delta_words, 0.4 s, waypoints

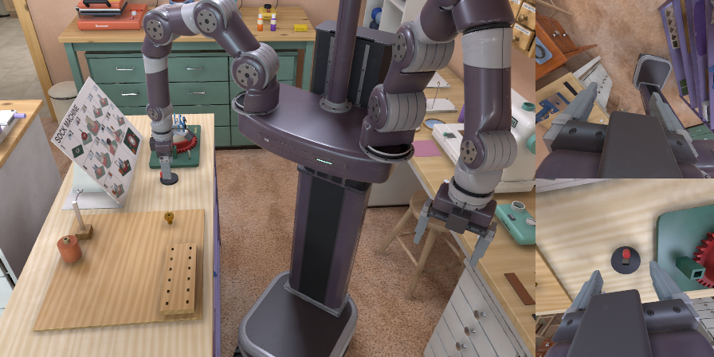R -320 859 1145, -1 100 0, -13 0 99, 85. L 359 584 545, 0 100 0, -85 0 53, 94. Base. Camera 1738, 2 62 79, 100 -3 0

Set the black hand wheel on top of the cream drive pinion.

R left 1 down 42 away 1 ccw 2 L right 0 B500500500
